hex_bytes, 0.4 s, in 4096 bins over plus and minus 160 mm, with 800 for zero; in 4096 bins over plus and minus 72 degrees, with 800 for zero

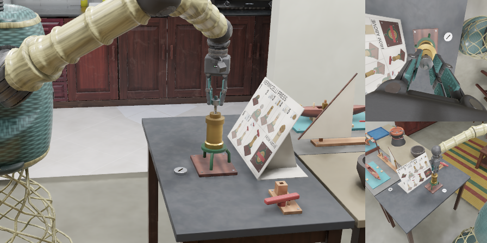R 123 536 1715, 0 100 0, -99 0 16, 28. Camera 791, 1 34 94, 100 -2 0

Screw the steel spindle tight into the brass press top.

8027FE7FD8077F95319F7
